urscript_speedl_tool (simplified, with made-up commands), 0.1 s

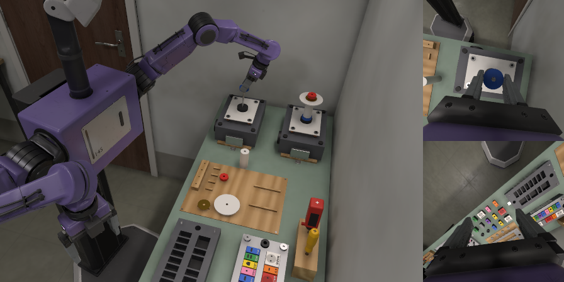R -263 719 454, 0 100 0, 71 0 71, 94. L 158 856 1334, -40 91 12, 28 0 96, 43. Base. Camera 1092, 1 66 75, 100 -1 0

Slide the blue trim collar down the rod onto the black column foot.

right: speedl(in_tool([0.000, 0.000, 0.000, 0.00, 0.00, 0.00]), a=5)
right: rq_move(0)
left: speedl(in_tool([-0.044, -0.002, 0.108, 0.00, 0.00, 0.00]), a=5)
left: rq_move(166)
set_base([0.000, 0.000, 0.00])
